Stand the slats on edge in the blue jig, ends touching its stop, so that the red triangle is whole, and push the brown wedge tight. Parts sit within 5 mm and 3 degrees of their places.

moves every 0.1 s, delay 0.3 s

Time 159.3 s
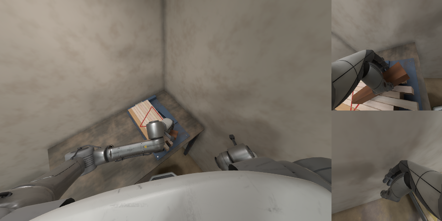C554 R607669289501599511600499496023t515531634i525570635m507570635r489571631e590626197 L514669331506600495451499413036t514478634i525425636m506426636r489427632e416626280 E490554

L524508507501508499500t502463488e520495511
L510508503501503499500t502463488e509499503
L502505500t502463488
L499501499500500499500t502463488
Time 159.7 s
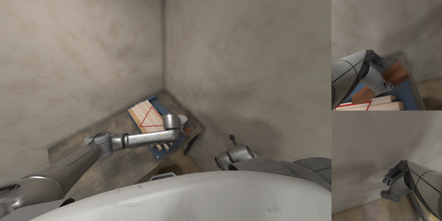C554 R607669289501599511600499496023t515531634i525570635m507570635r489571631e589626197 L532672337505600494435499424036t514478634i525425636m506426636r489428631e429622290 E490554

Lt502463488
Lt502463488
Lt502463488
Lt502463488
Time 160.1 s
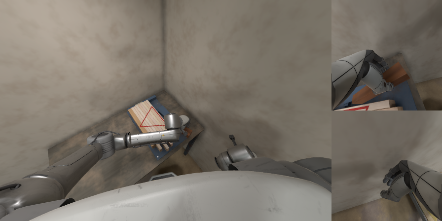C554 R607669289501599511600499496023t515531634i525570635m507570635r489571631e590626197 L533673337506600494434499424036t514478634i525425636m506426636r489428631e430622290 E490554

Lt502463488
L498498498t502463488
Lt502463488
Lt502463488
Lt502463488r500505499
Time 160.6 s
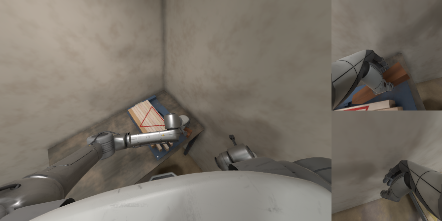C554 R607669289501599511600499496023t515531634i525570635m507570635r489571631e590626197 L533673337506600494435500424036t514478634i525425636m506426636r489428631e430622290 E490554

Lt502463488
L499502498t501463488
L498509497501502501500t501463488r500506498
L497518495501505501500t501463488
L496526494501506501500t501463488
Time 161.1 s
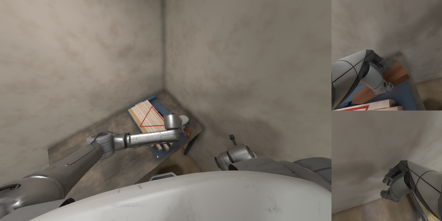C554 R607669289501599511600499496023t515531634i525570635m507570635r489571631e590626197 L533673337506600494435500424036t514478634i525425636m506426636r489428632e430622290 E490554

L495527495501506501500t501463488r500505499
L496524496501505501500t501463487
L497517497t501463488
L499509498501501500500t501463488
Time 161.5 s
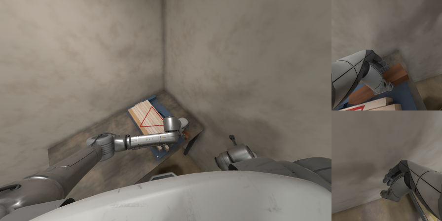C554 R607669289501599511600499496023t515531634i525570635m507570635r489571631e590626197 L532683335504600495429499429036t514478634i525425636m506426636r489428631e430624288 E490554

L500503498t501463488
L499501499t501463488
Lt501463488
Lt501463488
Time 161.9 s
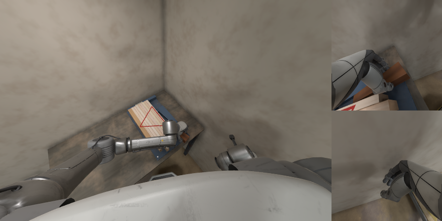C554 R607669289501599511600499496023t515531634i525570635m507570635r489571631e590626197 L531690335504600495427500432036t514478634i525425636m506426636r489428632e430625286 E490554

Lt501463488
Lt500481495i499511497m500506498r500503499
Lt500499500i500501500m500501500r500501500
Lt500501500i500499500m500499500r500499500
hold
Lt500499500i500499500m500498500r500498500
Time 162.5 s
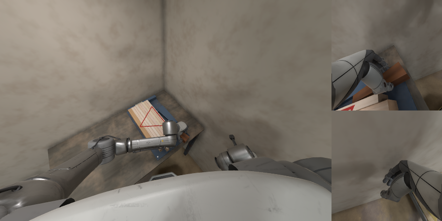C554 R607669289501599511600499496023t515531634i525570635m507570635r489571631e590626197 L531690335504600496427500432037t514479634i525425636m506426636r489428631e430625286 E490554

Li500499500r500498500
Lt500503500i500495500m500495500r500495500
Li500493500m500493500r500491500
Li500496500
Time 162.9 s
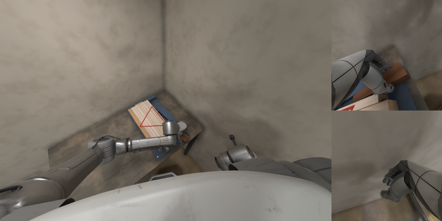C554 R607669289501599511600499496023t515531634i525570635m507570635r489571631e590626197 L531690335504600496427500432041t513481634i525423636m506424636r489426632e430625286 E490554

Lt500499500
L499498499t500498500
L499494499
L499488499
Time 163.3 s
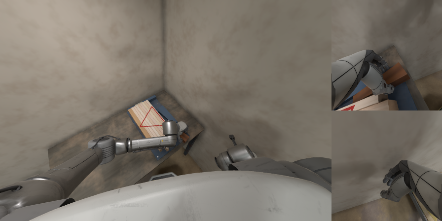C554 R607669289501599511600499496023t515531634i525570635m507570635r489571631e590626197 L531690335504600496427500432050t513483634i525417636m506417636r489417632e430625286 E490554

L499481499t500499500e495493509
L500480499
L500483499
L499488499
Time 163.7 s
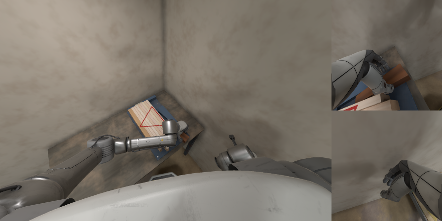C554 R607669289501599511600499496023t515531634i525570635m507570635r489571631e590626197 L531685335504600496427500432048t513482634i525418636m506417636r489417632e429624288 E490554

L499494498
hold
hold
hold
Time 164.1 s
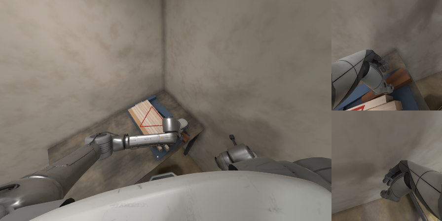C554 R607669289501599511600499496023t515531634i525570635m507570635r489571631e590626197 L531680335503600496427500432047t513481634i525418636m506417636r489417632e428622290 E490554

L504499494497501502500t501496500i500505500m500505500r500504500
L509499487494502505500t501494500i500506500m500506500r500506500
L516500477491503509500i500507500m500506500
L523500469488504513500t501495500i500507500m500506500r500506500
L526501466486505515500t501495500i500507500m500506500r500506500
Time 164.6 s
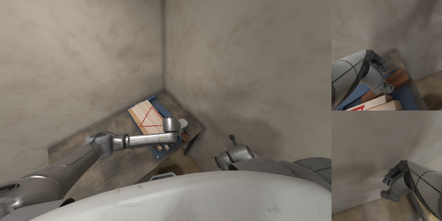C554 R607669289501599511600499496023t515531634i525570635m507570635r489571631e590626197 L532680333501600492426496433043t514479634i525420636m506420636r489419632e431621292 E490554

L525503467487505515500i500507500m500506500r500506500e546482517
L519509474490504511500t501495500i500507500m500506500r500506500e538479517
L512515483493502507500t501495500i500507500m500506500r500506500e528483512
L504521493496501503500t501495500i500507499m500506499r500506500e517490506
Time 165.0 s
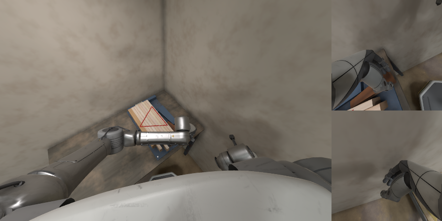C554 R607669289501599511600499496023t515531634i525570635m507570635r489571631e590626197 L541681319481595475426470441028t515473634i525429636m506428636r489427632e448616298 E490554

L498523500t501495500i500507499m500506499r500506500e509498500
L496517503t501495500i500506500m500506500r500506500
L497510502501500500500t501495500i500505500m500505500r500506500
L498504500t501495500i500505500m500505500r500506499
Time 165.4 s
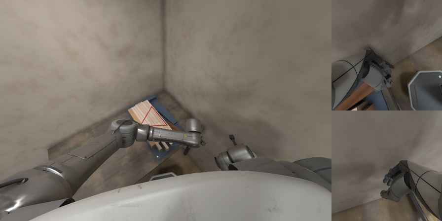C554 R607669289501599511600499496023t515531634i525570635m507570635r489571631e589626197 L545689313471590467427457446014t516467634i525438635m506435635r489434632e456611301 E490554

Lt501495500m500506500r500506499
Lt501495500m500504500
Lt501495500r500502500
L499499500t500498500
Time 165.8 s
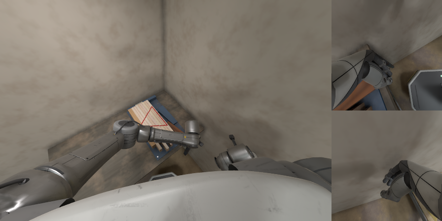C554 R607669289501599511600499496023t515531634i525570635m507570635r489571631e589626197 L545693314471590468427457446001t517461634i525444636m506442635r489442631e457612300 E490554

L497499502t501491497i499505498m500503499
L495499504t502479491i497512495m500506497
L492499508t503476490i496513494m500507497
L489499512t501487495i498508496m500503498
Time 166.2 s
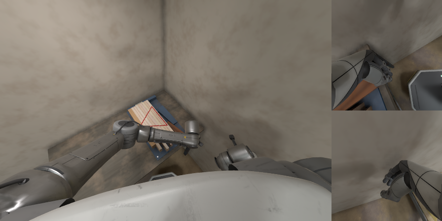C554 R607669289501599511600499496023t515531634i525570635m507570635r489571631e589626197 L544693314471590468427458446000t517457635i525445636m506445635r489445631e456612300 E490554

L487499515t501497499i500503499m499500500
L487499516t500501499i501502499m499499500
L486499517
L484500518
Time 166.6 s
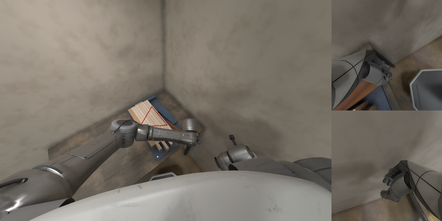C554 R607669289501599511600499496023t515531634i525570635m507570635r489571631e589626197 L541693319471590468427457446000t518454633i525445636m507447635r489445631e454611302 E490554

L484500518
L484499519
L484499518
L485499518t500498500
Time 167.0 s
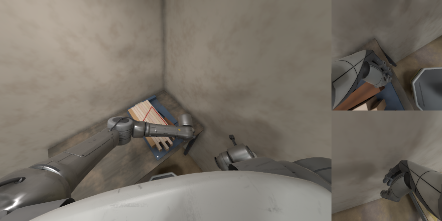C554 R607669289501599511600499496023t515531634i525570635m507570635r489571631e590626197 L535693326471590468427458446000t518456633i525445635m506446635r489445631e450609304 E490554

L486499516e494493506
L488499513e495494506
L486499515501499500500e495495505
L484500517
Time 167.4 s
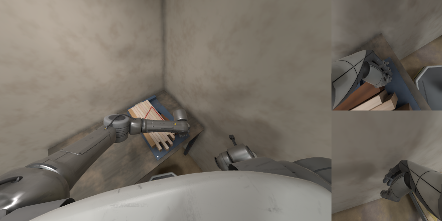C554 R607669289501599511600499496023t515531634i525570635m507570635r489571631e590626197 L529693334472590467427458447000t518456633i525445635m506446635r489445631e447607306 E490554

L483500519
L483500520t500498499i499502499
L484501519
L485501518t500497500i499503499
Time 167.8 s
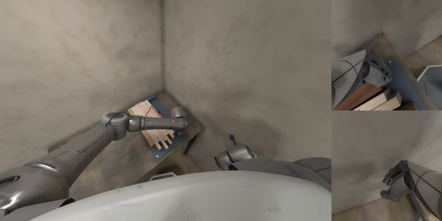C554 R606669290501599511600500496023t515531634i525570635m507570635r489571631e588626199 L526693338472590468426458448000t518456634i525445635m506446635r490444632e445606308 E490554

L487500516t500497500
L488500515
hold
hold
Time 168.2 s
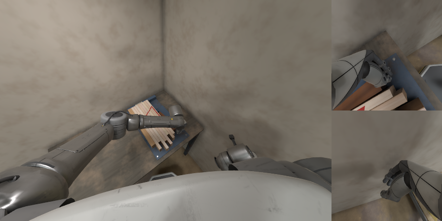C554 R606669290501599511600500496023t515531634i525570635m507570635r489571631e589626199 L524693341472590468426458448000t518456634i525445635m506446635r490445631e445605309 E490554

L489500513
hold
hold
L492500511t500498499
L496498509
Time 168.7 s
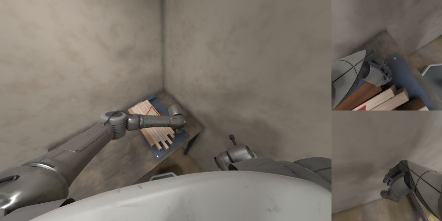C554 R606669290501599511600500496023t515531634i525570635m507570635r489571631e589626199 L524693341472590468426458448000t518455634i525445635m506446635r490445631e444605309 E490554

L502495505i499503499
L507489501
L510478497
L512468492501499499500
L510458489503500497500
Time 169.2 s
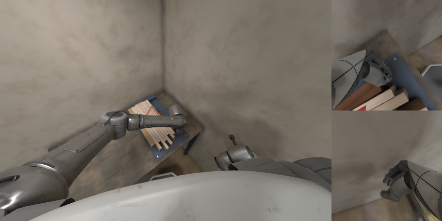C554 R607669289501599511600499496023t515531634i525570635m507570635r489571631e589626198 L526692341472590468427458447000t518456634i525445635m506446635r489444632e446604308 E490554

L507456488504500495500
L505468485503500495500e486493505
L504487481500500498500
L504510481497500503500
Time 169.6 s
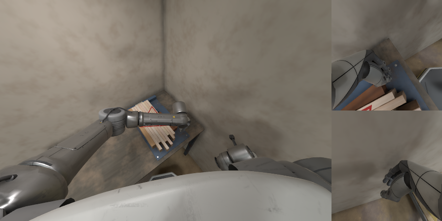C554 R607669289501599511600499496023t515531634i525570635m507570635r489571631e589626197 L531675337476593472425464444000t518456634i525445635m506446635r489445631e441600311 E490554

L505527482495500506500
L503533489496500505500
L500532495
L497528500
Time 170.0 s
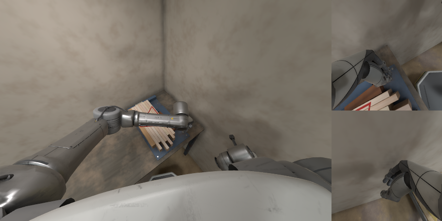C554 R607669289501599511600499496023t515531634i525570635m507570635r489571631e590626197 L533676331475592470426462445000t518456634i525445635m506446635r489445631e444602309 E490554

L496523502
L497516502
L498510501i500502499
L498504500
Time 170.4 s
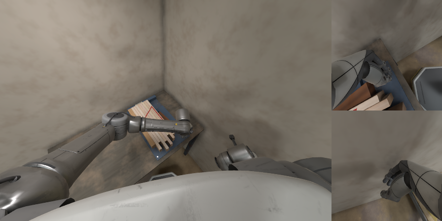C554 R607669289501599511600499496023t515531634i525570635m507570635r489571631e589626197 L532689329472590467427458446000t518456634i525445635m506446635r489445631e448607305 E490554

hold
hold
hold
L499499501
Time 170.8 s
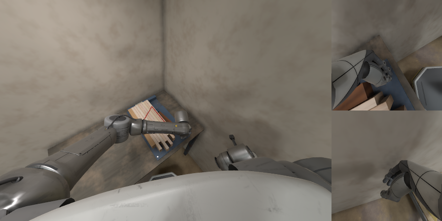C554 R607669289501599511600499496023t515531634i525570635m507570635r489571631e589626197 L532693330472590467427458446000t518455634i525445635m506446635r489445631e448608304 E490554

L498499502
L496499504
L494499505i499503499
L493499506
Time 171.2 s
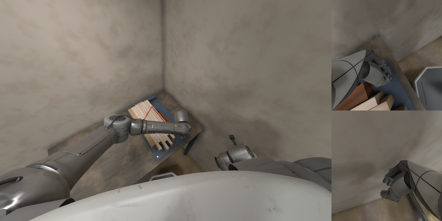C554 R607669289501599511600499496023t515531634i525570635m507570635r489571631e590626197 L532693331472590468427458446000t518455634i525445635m506446635r489445631e448608305 E490554

L493499507
L494499508
L494499507e500495505
L494499507
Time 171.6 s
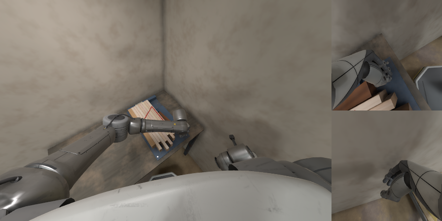C554 R607669289501599511600499496023t515531634i525570635m507570635r489571631e590626197 L529693334472590468427458446000t518455634i525445635m506446635r489445631e447607305 E490554

L494499507
L493498507501500501500
L493499507
L493499507
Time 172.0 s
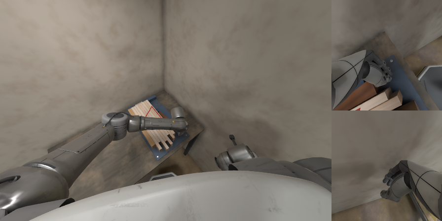C554 R607669289501599511600499496023t515531634i525570635m507570635r489571631e590626197 L527693337472590468427458446000t518455634i525445635m506446635r489445631e446606307 E490554

L493499507
L491499509
L490499511
L490499511
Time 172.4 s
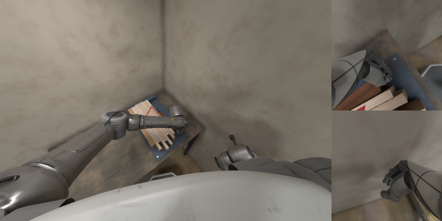C554 R607669289501599511600499496023t515531634i525570635m507570635r489571631e589626197 L525693340471590468427458446000t518455634i525445635m506446635r489445631e446605308 E490554

L489499512
hold
L490500511
hold
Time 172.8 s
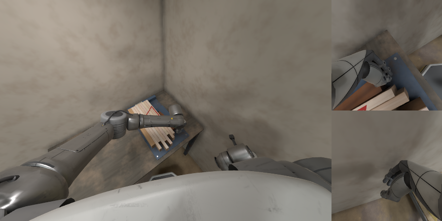C554 R606669290501599511600499496023t515531634i525570635m507570635r489571631e589626199 L524693341471590468426458447000t518455634i525445635m506446635r490444631e445605309 E490554

hold
L493499510
L496498508
L502495504
L507489500
L511478496
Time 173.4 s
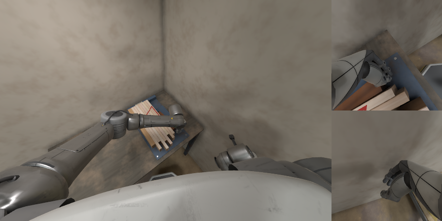C554 R606669289501599511600499496023t515531634i525570635m507570635r489571631e589626198 L524693341471590468426458447000t518455634i525445635m506446635r490445631e445605309 E490554

L512468492501499499500
L510459490503500496500e486487510
L507456489504500494500
L504468486503500496500
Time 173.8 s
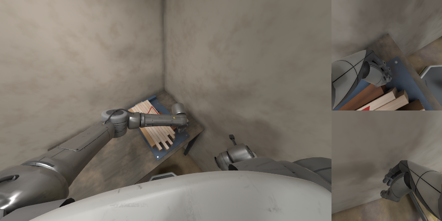C554 R607669289501599511600499496023t515531634i525570635m507570635r489571631e590626197 L529684339472591469427458446000t518455634i525445635m506446635r489445631e446602309 E490554

L503487482
L503510481497500503500
L504527483495500506500
L502533490496500505500
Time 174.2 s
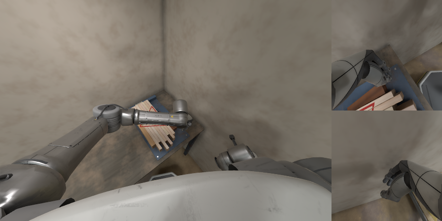C554 R607669289501599511600499496023t515531634i525570635m507570635r489571631e590626197 L532671334477593473425465444000t518455634i525445635m506446635r489445631e440599312 E490554

L500532497
L497529500
L496523502
L496516502
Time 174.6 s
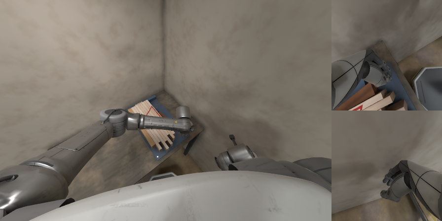C554 R607669289501599511600499496023t515531634i525570635m507570635r489571631e589626197 L532685329471590468427457446000t518455634i525445635m506446635r489445631e446604308 E490554

L497509502
hold
hold
L499499499
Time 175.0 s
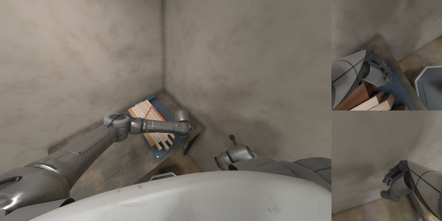C554 R607669289501599511600499496023t515531634i525570635m507570635r489571631e590626197 L532692331471590468427458446000t518455634i525445635m506446635r489445631e448607305 E490554

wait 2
L499499500
L498499501
L496499503
L494499505
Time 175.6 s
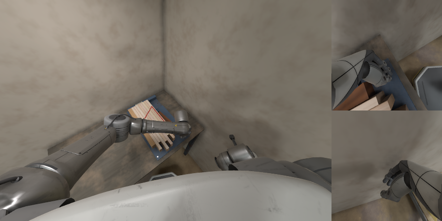C554 R607669289501599511600499496023t515531634i525570635m507570635r489571631e590626197 L531693331471590468427458446000t518455634i525445635m506446635r489445631e448608305 E490554

L494499506
L494499507e499495504
L494499507e499495504
L494499507e499497502
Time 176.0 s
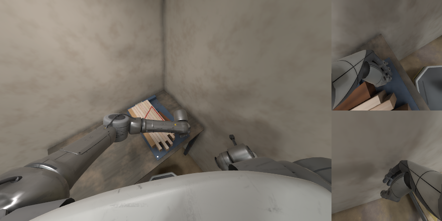C554 R607669289501599511600499496023t515531634i525570635m507570635r489571631e590626197 L530693333471590468427458446000t518455634i525445635m506446635r489445631e447607306 E490554

L494499506e499498501
L493499506e499497502
L493500507
L493500507
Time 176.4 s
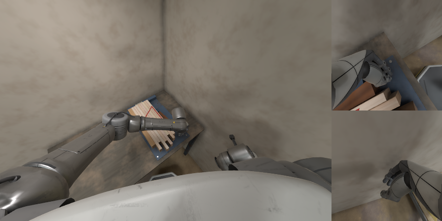C554 R607669289501599511600499496023t515531634i525570635m507570635r489571631e590626197 L527693336471590468427458446000t518455634i525445635m506446635r489445631e446605307 E490554

L494499506
L494499506
L492499508
L490499510
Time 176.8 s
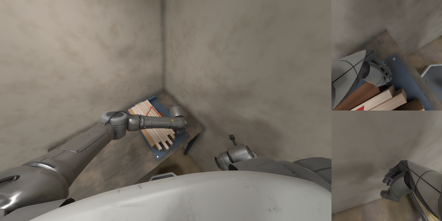C554 R607669289501599511600499496023t515531634i525570635m507570635r489571631e590626197 L525693339471590468427458446000t518455634i525445635m506446635r489445631e446605307 E490554

L490499511
L490500511
L490500511
hold
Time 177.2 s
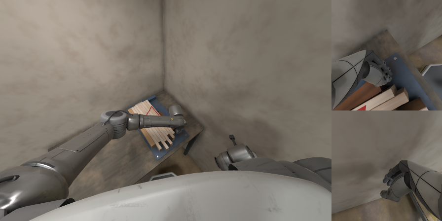C554 R606669289501599511600500496023t515531634i525570635m507570635r489571631e589626198 L524693341472590468426458447000t518455634i525445635m506446635r490445631e445604309 E490554

hold
L489500512
L488500513
L487500515
L486500517501497501500
L485500518
